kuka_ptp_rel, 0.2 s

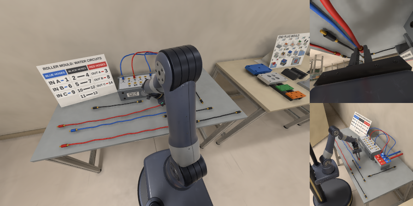R joints -12 34 98 -42 68 -50, 449 -58 860, -5 -64 -77, 100 -8 0, 15. Torso joints 404. Base. Head -11 50. Camera 16 139 1425, 62 -13 -77, -20 -98 0

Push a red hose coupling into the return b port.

PTP_REL {A1 3.59, A2 -3.27, A3 -3.48, A4 7.15, A5 3.05, A6 -4.63}
GRIP(0.3)
